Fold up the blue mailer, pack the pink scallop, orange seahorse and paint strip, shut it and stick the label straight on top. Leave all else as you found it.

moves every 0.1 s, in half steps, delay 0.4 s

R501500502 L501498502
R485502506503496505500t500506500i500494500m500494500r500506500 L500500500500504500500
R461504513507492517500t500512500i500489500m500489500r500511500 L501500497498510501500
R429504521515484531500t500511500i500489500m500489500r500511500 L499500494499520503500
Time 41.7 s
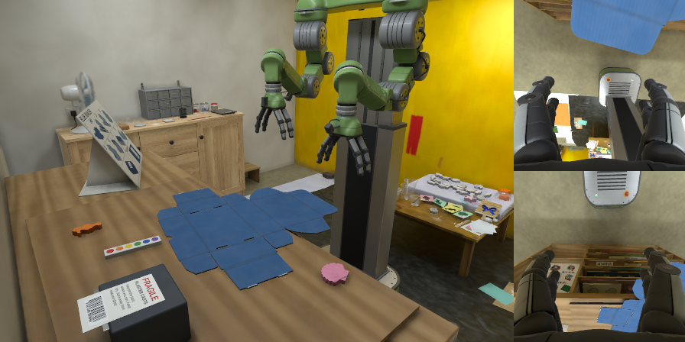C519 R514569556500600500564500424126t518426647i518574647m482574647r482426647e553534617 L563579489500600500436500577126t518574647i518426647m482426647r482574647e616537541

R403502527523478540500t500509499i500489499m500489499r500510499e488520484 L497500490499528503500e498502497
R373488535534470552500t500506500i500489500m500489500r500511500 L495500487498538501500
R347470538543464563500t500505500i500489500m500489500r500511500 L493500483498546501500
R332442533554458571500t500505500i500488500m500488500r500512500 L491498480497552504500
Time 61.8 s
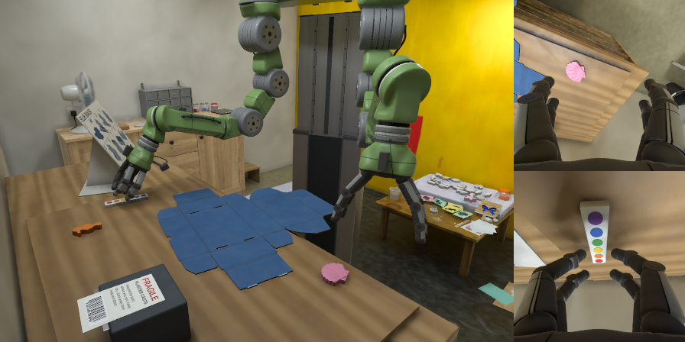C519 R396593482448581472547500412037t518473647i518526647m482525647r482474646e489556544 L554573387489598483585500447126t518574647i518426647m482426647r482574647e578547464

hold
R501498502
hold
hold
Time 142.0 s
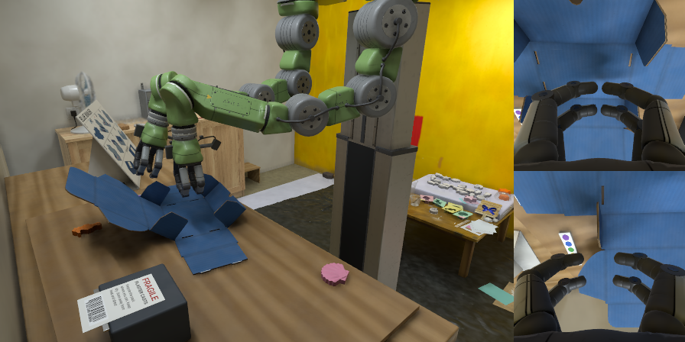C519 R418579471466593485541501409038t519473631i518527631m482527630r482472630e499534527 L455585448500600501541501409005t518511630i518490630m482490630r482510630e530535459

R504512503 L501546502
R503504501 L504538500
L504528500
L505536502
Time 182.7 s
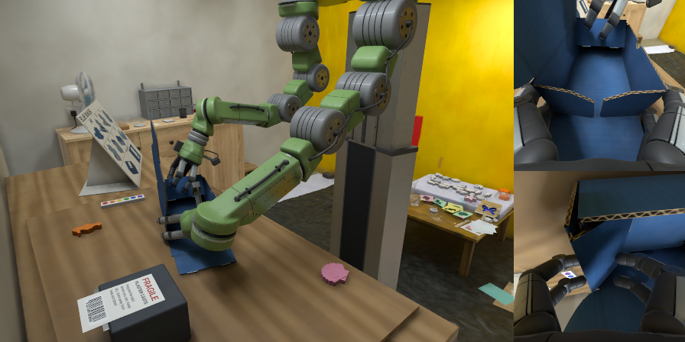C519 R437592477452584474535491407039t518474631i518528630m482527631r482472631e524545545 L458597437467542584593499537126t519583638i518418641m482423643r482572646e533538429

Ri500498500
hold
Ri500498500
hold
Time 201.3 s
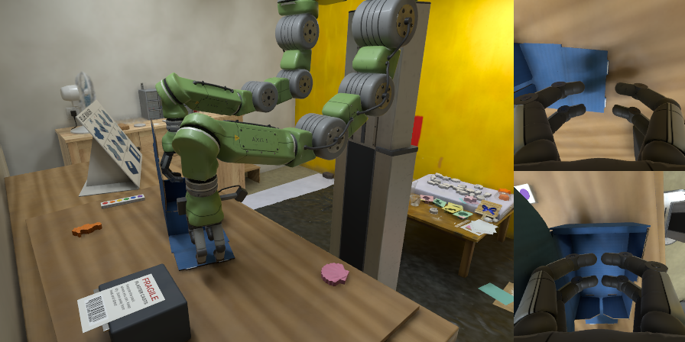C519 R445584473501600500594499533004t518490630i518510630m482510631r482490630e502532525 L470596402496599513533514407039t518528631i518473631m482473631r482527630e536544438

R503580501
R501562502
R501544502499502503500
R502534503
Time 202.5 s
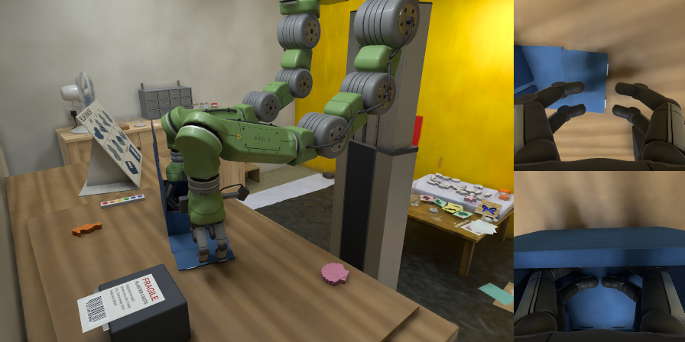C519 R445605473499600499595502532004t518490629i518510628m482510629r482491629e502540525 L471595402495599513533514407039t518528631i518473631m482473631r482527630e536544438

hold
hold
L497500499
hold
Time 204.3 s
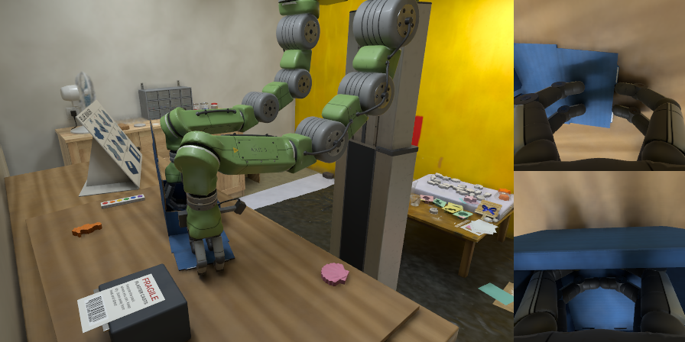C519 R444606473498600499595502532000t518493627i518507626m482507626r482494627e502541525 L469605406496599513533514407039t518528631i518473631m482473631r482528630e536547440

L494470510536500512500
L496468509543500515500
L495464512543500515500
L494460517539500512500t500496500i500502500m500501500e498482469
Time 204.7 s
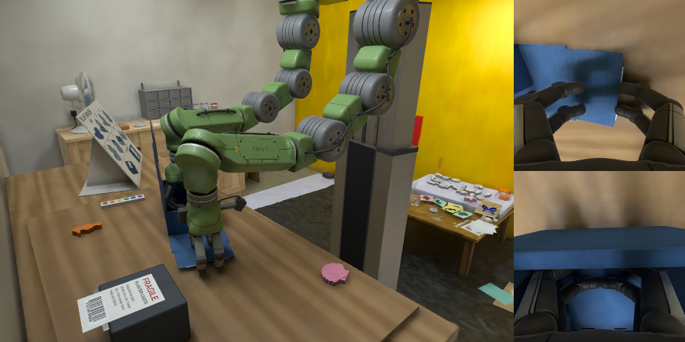C519 R444606473498600499595502532000t518493627i518507626m482507626r482494626e502541525 L469602407493598520532521408043t518532632i518473631m482473630r482531631e536545438

L490458531529500511500t500496499i500502499m500502499r500491498
L483458544520502507500t500494499i500506499m500506499r500489498
L479468560508502502500t500498499i500502500m500503500r500494500
L476480567499500498500t500501501i500492503m500492503r500504503
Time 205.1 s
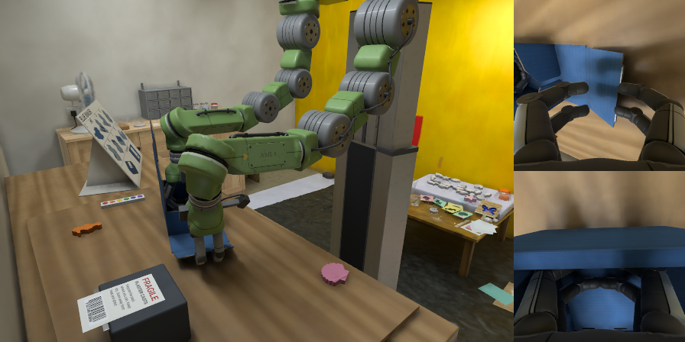C519 R444606473498600499595502532000t518493626i518507626m482507626r482494626e502541525 L468595408485588544529547417037t518531631i518478629m482478629r482530630e536540431

L477492561494500497500r500508503
L483496544494500497500i500492502m500492502r500507502
L497498511r500504501
L510498474r500501500
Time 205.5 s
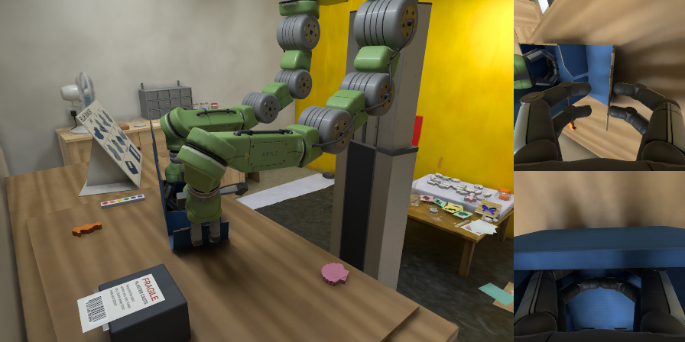C519 R444606473498600499595502532000t518493626i518507626m482507626r482494626e502541525 L465586416481581556527559424027t518525630i518482628m482482628r482521628e536539431

L523504434500502500500t501498500r500499500
L531514409497500499500t501498499r500498499
L529540417495500498500
L520564443492500498500
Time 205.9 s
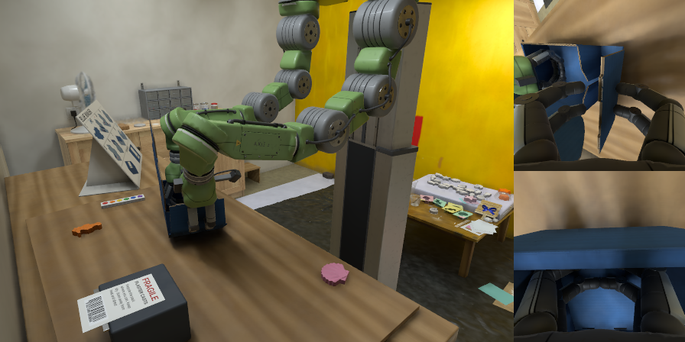C519 R444606473498600499595502532000t518493626i518507626m482507626r482494626e502541525 L463585424482583552528555421040t518529631i518473631m482473631r482529631e536540437

L505568488491500496500r500499500
L490552526t499500500
L480528555
L478508563
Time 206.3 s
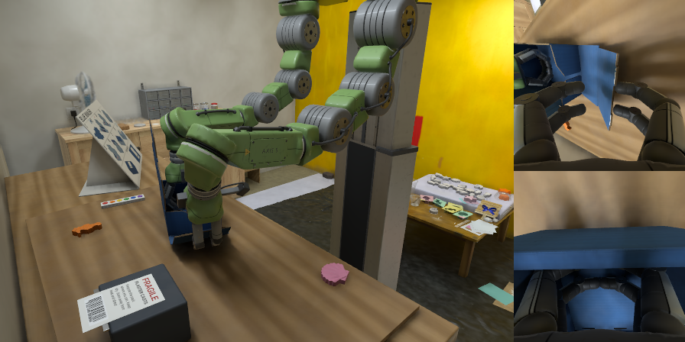C519 R444606473498600499595502532000t518493626i518507626m482507626r482494626e502541525 L468589409482584551528554421038t519527631i518473631m482473631r482528631e536538429

L477482557504500503500
L483462547509500504500
L485446538509500504500
L487440537
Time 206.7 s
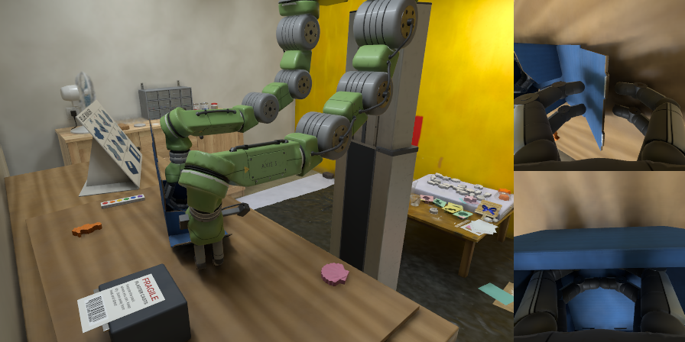C519 R444606473499600499595502532000t518493626i518507626m482507626r482494626e502541525 L467599411484586548529551419038t518527630i518473631m482473631r482528631e536542431

L487446535503500501500
L489460529t501500500
L497484506503500501500
L506504478504500500500
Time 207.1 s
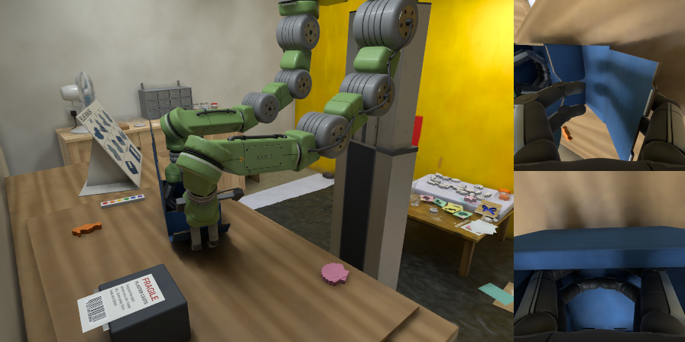C519 R444606473499600499595502532000t518493626i518507626m482507626r482494626e502541525 L464593421482584551528554421038t518527630i518473631m482473631r482528631e536542436

L520518445507500501500
Re503506501 L527518423506502503500e499494453
L533502408506500503500e498482444
L533486408e497470442
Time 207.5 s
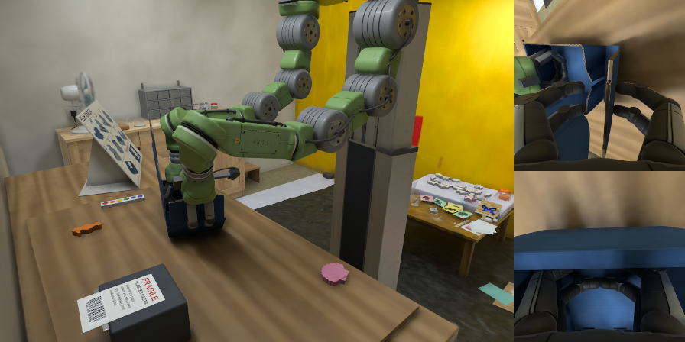C519 R444606473499600499595502532000t518493626i518507626m482507626r482494626e502541525 L462585427481583552527555421039t519528631i518473631m482473631r482528631e536540438

L529502417495500498500t499500500
L523534434485500494500
L513548465485500494500
L504542491489500497500
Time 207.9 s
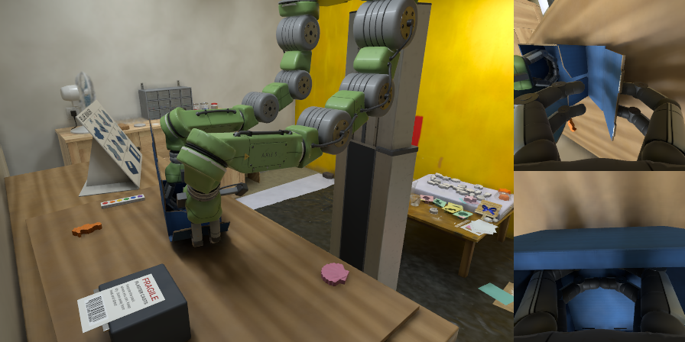C519 R444606473498600499595502532000t518493626i518507626m482507626r482494626e502541525 L467587412481580557526560424039t519528631i518473631m482473631r482528631e536538429

L499526503
hold
L497502504499500498500i500499500
hold
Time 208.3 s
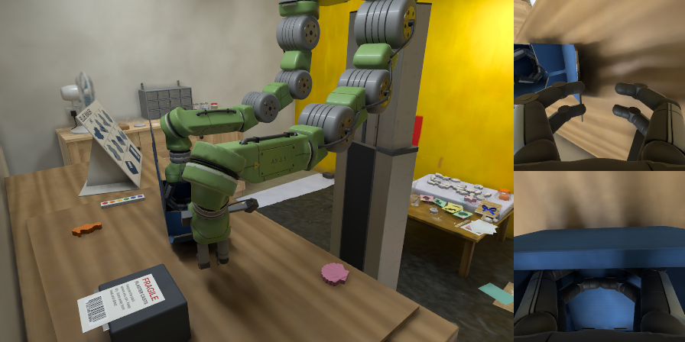C519 R444606473498600499595502532000t518493626i518507626m482507626r482494626e502541525 L472591398482583552527555421039t518528631i518473631m482473631r482528631e535536422

Lm500499500
L497502504i500498500
L494512515497500499500i500498501
L491522528
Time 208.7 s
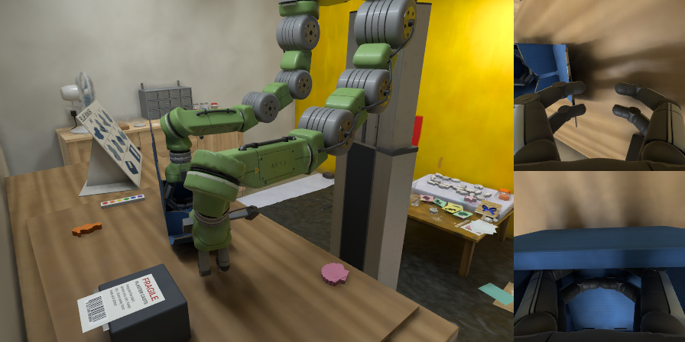C519 R444606473498600499595502532000t518493626i518507626m482507626r482494626e502541525 L472594398483585550528553420038t518528631i518474630m482473631r482528631e536537423

L484518546509500504500i500498501
L480504557526500509500i500497501m500498501
L476496571538500511500
L475492574541500511500i500497503m500497502
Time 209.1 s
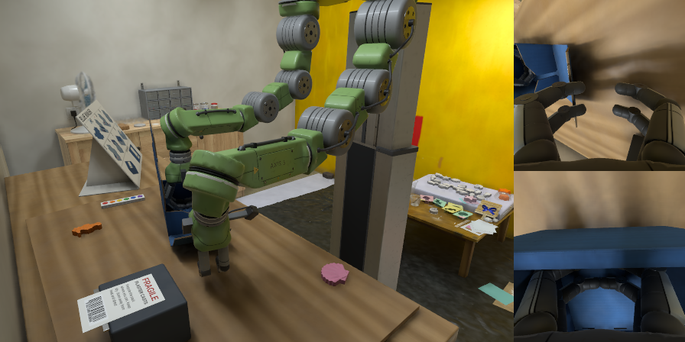C519 R444606473498600499595502532000t518493626i518507626m482507626r482494626e502541525 L472595399483585550528553420038t518528631i518474630m482473630r482528631e535538423

L471486571535500513500m500498501
L474488572526500510500i500501500m500499501
L477480568517500506500
L478468563512498505500m500501500e506516531
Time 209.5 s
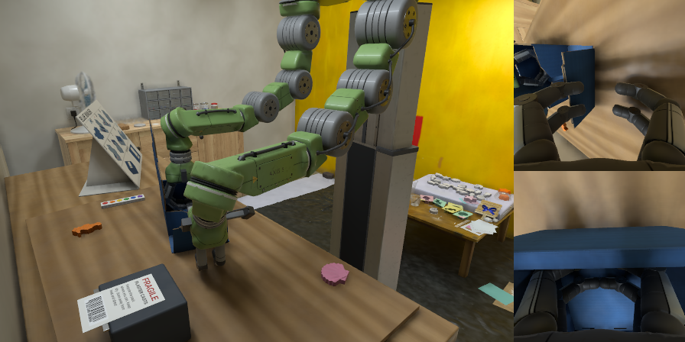C519 R444606473498600499595502532000t518493626i518507626m482507626r482494626e502541525 L468595409479575562525566429040t518528631i518472630m482472630r482528631e535539424

L477460561i500501500e506514536
L477464561500500500500m500501500e505514536
L479478556495502498500
L483492547494500497500t501499500i500501500
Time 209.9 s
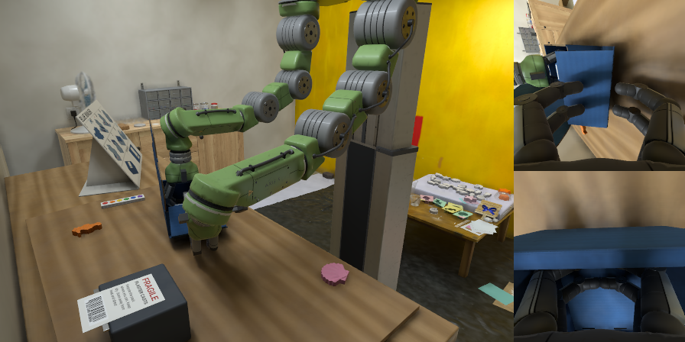C519 R444606473499600499595502532000t518493626i518507626m482507626r482494626e502541525 L463591424474560576520580443040t518528631i518471631m482471631r482528631e535540428

L490500526494500497500
hold
L498500501500500500500
hold
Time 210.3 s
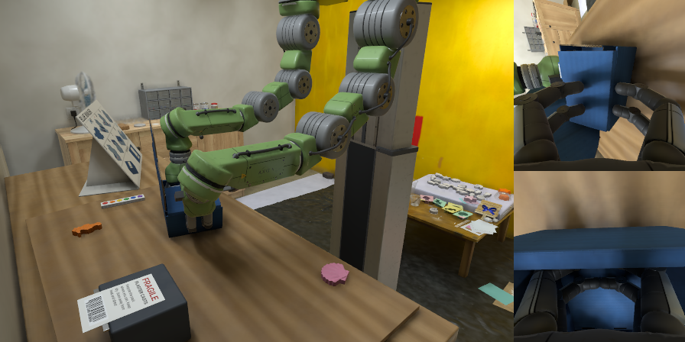C519 R444606473499600499595502532000t518493626i518507626m482507626r482494626e502540525 L459585435474560576519580444040t518528631i518472631m482472631r482528631e536543435

L498500501500500500500t499500500
L499502503491498500500
L497504504480494502500
L497506506464488502500
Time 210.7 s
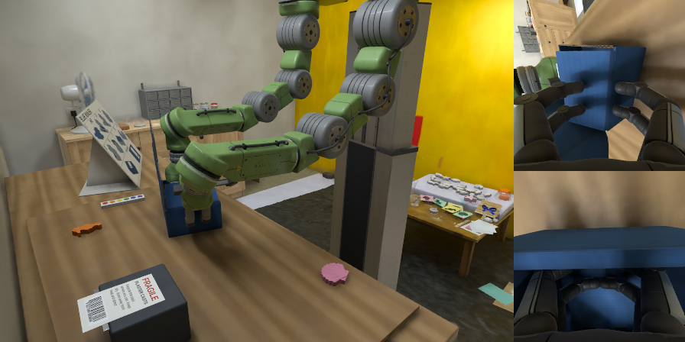C519 R444606473499600499595502532000t518493626i518507626m482507626r482494626e502540525 L458585439474562574521578441039t519527630i518472631m482472631r482528631e536543437

L495510507449482503500
L493510508441480506500
L492512507440482508500
L490514506440484511500
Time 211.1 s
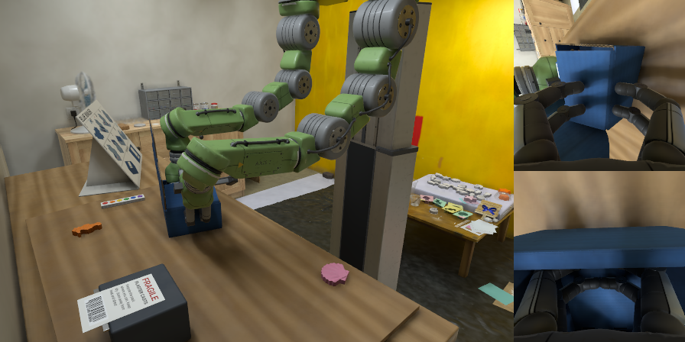C519 R444606473499600499595502532000t518493626i518507626m482507626r482494626e502540525 L458585439473566570521575437039t518527630i518472631m482472631r482527631e538545439

L488518502440486516500t501500500
L487520501440488520500
L487526498443490521500
L486532496449492524500
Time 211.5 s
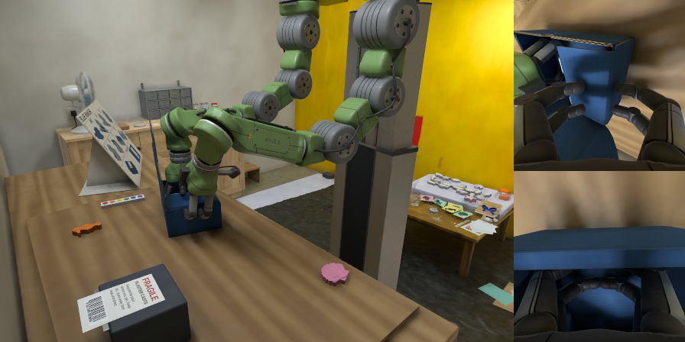C519 R444606473499600499595502532000t518493626i518507626m482507626r482494626e502540525 L456587439463585536528548417039t518528630i518473630m482472631r482527631e546551450

L485536494460496523500
L486536496475498516500
L488532495487500510500t499500500
L494522497496500505500
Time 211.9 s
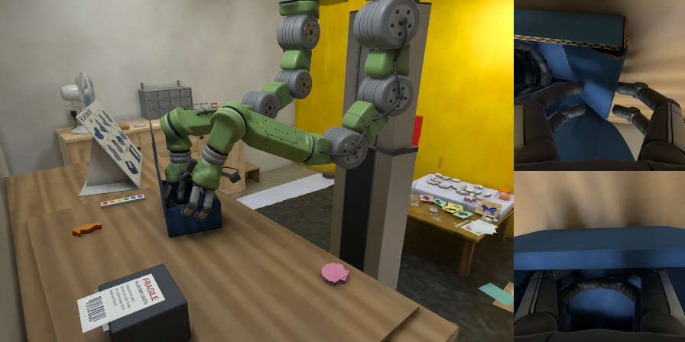C519 R444606473499600499595502532000t518493626i518507626m482507626r482494626e502540525 L454590438450587497532515406039t519528630i518472630m482472631r482527631e556558460

hold
hold
L499502498499500503500t500497500m500503500r500497500
L500500496498500505500t500495500m500505500r500495500
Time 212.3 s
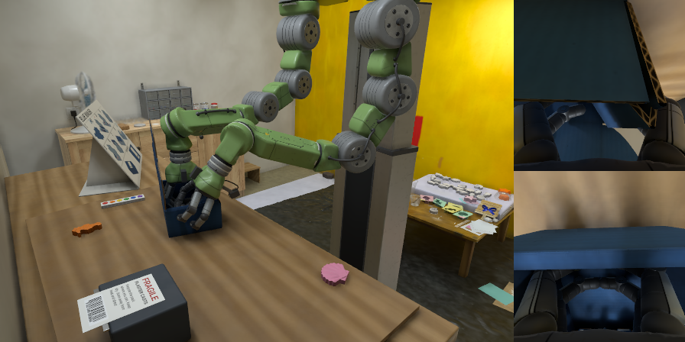C519 R444606473498600499595502532000t518493626i518507626m482507626r482494626e502540525 L451596437440578479533500405040t519528630i518472631m482472631r482527631e562562463

Lm500505500r500495500
Lm500505500r500495500
L500500496497500504500t500498500m500505500r500499500
L501500493497500506500m500505500
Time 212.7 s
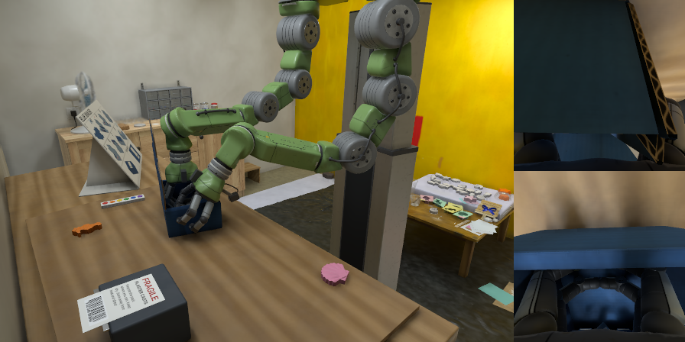C519 R444606473498600499595502532000t518493626i518507626m482507626r482494626e502540525 L450597436439577479533500406039t518527630i518472631m482473631r482527631e563562464

L502500492497500506500t500498500m500505500r500501500
L501498493498500508500t500497500i500501499m500505500
L501498493m500505500
L501500493498500505500t500497500m500500499
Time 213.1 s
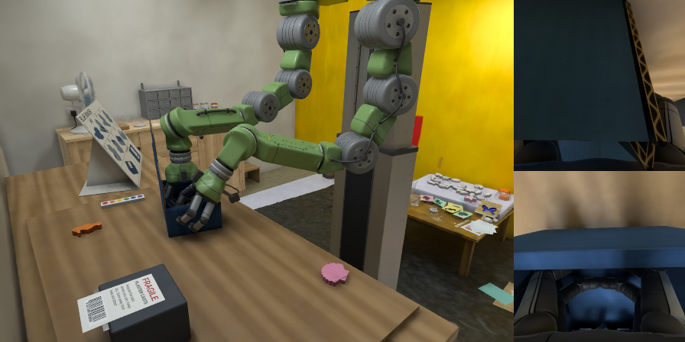C519 R444606473498600499595502532000t518493626i518507626m482507626r482494626e502540525 L451597436437575478533500406036t518523631i518471631m482479631r482523631e564562464

Lm500500499
L502502495t500498500
L501502497498500501500t500498500
Li500501500
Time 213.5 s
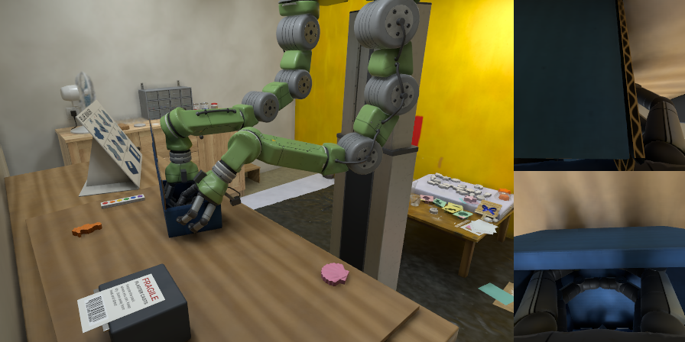C519 R444606473498600499595502532000t518493626i518507626m482507626r482494626e502540525 L451597435434571477533500405033t518520631i518471631m482483632r482523631e567563464

Lt500498500
L499504498
L499506498
L500508500t500499500
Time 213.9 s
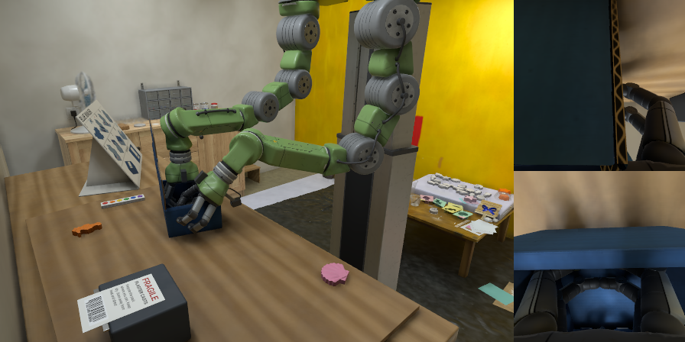C519 R444606473498600499595502532000t518493626i518507626m482507626r482494626e502540525 L451597434432570476533500406031t518517631i518471631m482481631r482523631e568563464

L500510500
L499510498
L499510498t500499500
Lm500501500
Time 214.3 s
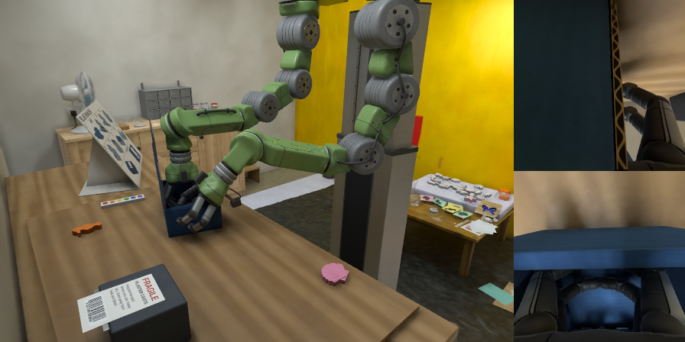C519 R444606473498600499595502532000t518493626i518507626m482507626r482494626e502540525 L451597434432569476533500405029t518516631i518471631m482482631r482523631e568563464

L499512498t500501499i500505499m500505498r500495498
Lt500495495i500515494m500515492r500485493
Lt500489492i500524488m500523486r500477487
L501510497t500487491i500524486m500524483r500478487
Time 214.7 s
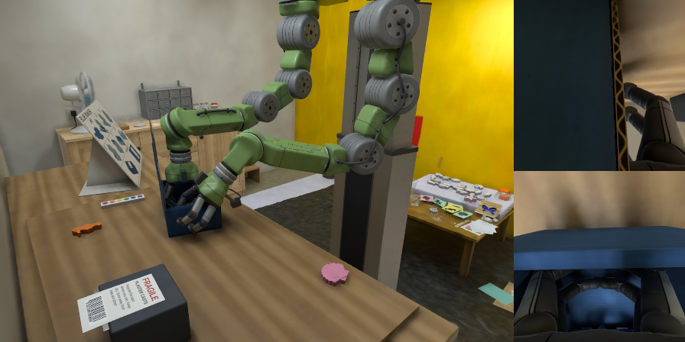C519 R444606473498600499595502532000t518493626i518507626m482507626r482494626e502540525 L451597434432570476533500405028t518515631i518471631m482481631r482523631e568563464

Li500517491m500521486r500484491
Li500512494
Li500507498m500517488
Lt501489492i500506499
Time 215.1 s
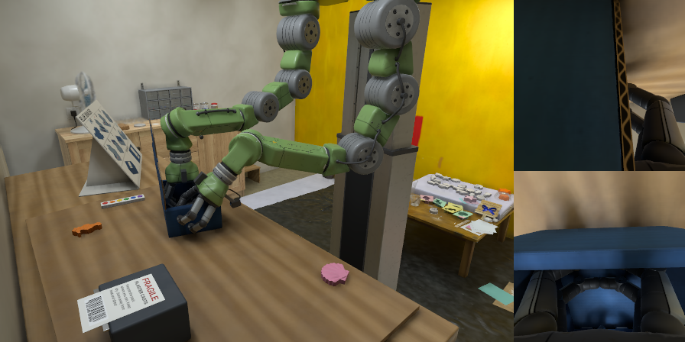C519 R444606473498600499595502532000t518493626i518507626m482507626r482494626e502540525 L451597434433570476533500406019t518514629i518479628m482486629r482514627e567563464

hold
hold
hold
hold
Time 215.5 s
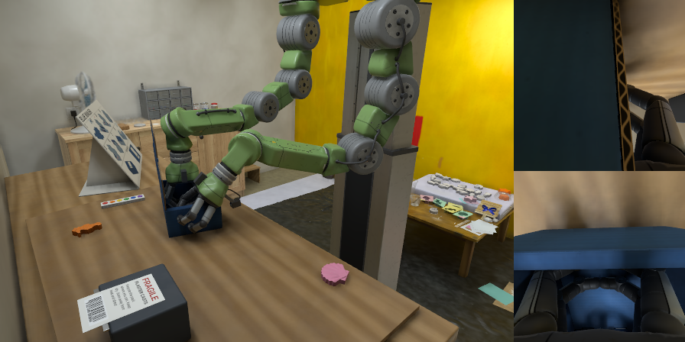C519 R445606473499600499595502532000t518494626i518506626m482507626r482494626e502540525 L451598434433571475534499406010t517512628i518487625m482489628r482512626e567563464

hold
hold
Li500504499r500486490
hold
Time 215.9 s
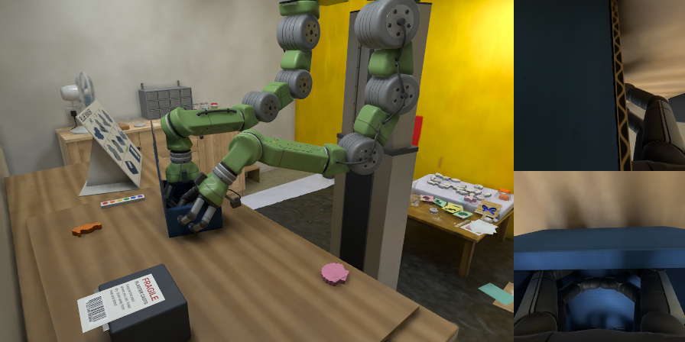C519 R445606473499600499595502532000t518494626i518506626m482507626r482494626e502540525 L451598433433570476533499406008t518511628i518487626m482489628r482512626e567563464

hold
hold
hold
hold
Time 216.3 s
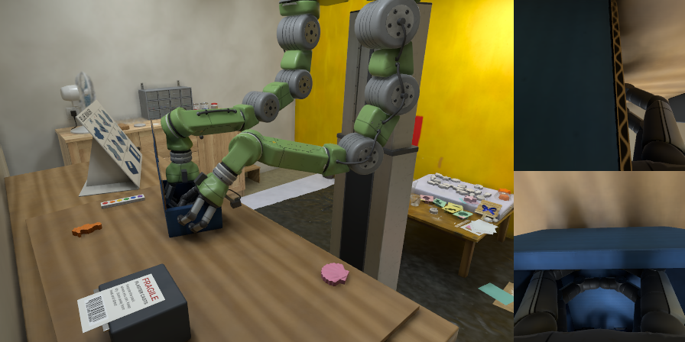C519 R445606473498600499595502532000t518494626i518506626m482507626r482494626e502540525 L451598433433570475533499406007t518511628i518488626m482489628r482511626e567563464

L499504503t500495497i500501500m500509495r500492496
L499500503t500501500i500499500m500501500r500499500
Lm500499500r500501500
L497500502t500502500i500498500m500498500r500502500
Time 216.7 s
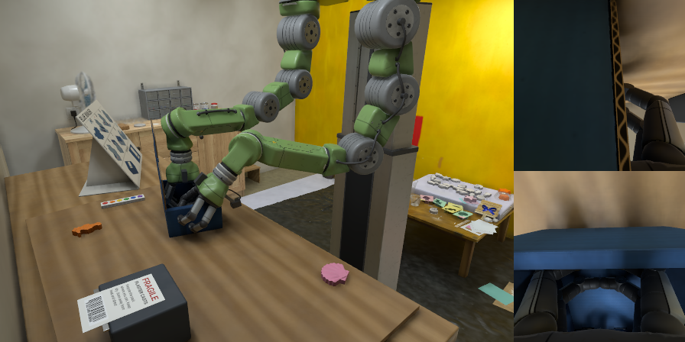C519 R445606473498600499595502532000t518494626i518506626m482507626r482494626e502540525 L451598433433571476533499406007t518511627i518488626m482489628r482511626e567563464

L498500501t500502500i500498500m500498500r500502500
L498498501i500498500m500497500r500502500
L504490503496500509500t500502499
L509482504490500519500t500501499i500499499r500501499
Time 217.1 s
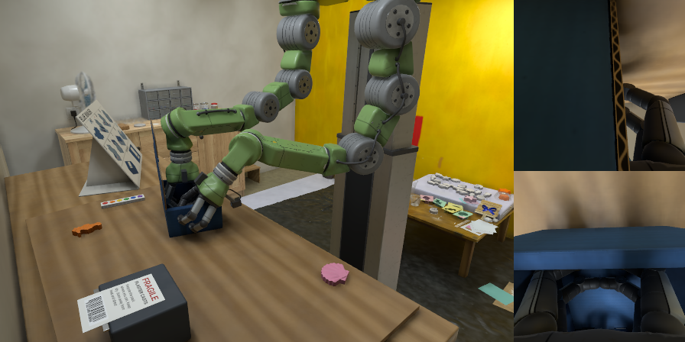C519 R445606473498600499595502532000t518494626i518506626m482507626r482494626e502540525 L451597434433570476533499406010t518512628i518487626m482489628r482512627e567563464

L516474505485500527500
L519468505483502530500i500501499
L517468506483502528500i500502499r500499500
L513476507488502523500i500503499r500498500
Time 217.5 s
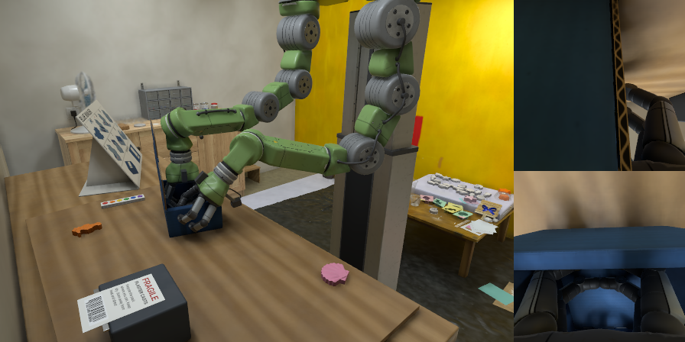C519 R445606473499600499595502532000t518494626i518506626m482507626r482494626e502540525 L451596434431569476533500406015t518515628i518483627m482486628r482515627e569563464

L506488503492500514500
Li500504498
Li500504498
hold
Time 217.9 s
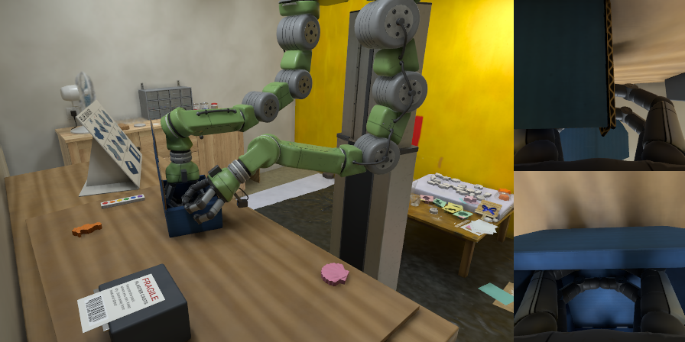C519 R445606473498600499595502532000t518494626i518506626m482507626r482494626e502540525 L455590435420552470533496406018t518515627i518482627m482485628r482515626e580564467

Lt500499503i500498503m500500502r500502504
L499506498501500497500t500497503i500496503m500502502r500500504
L499510498500500496500i500496504r500499504
Lt500501501m500504501r500497502
Lm500504501r500496501
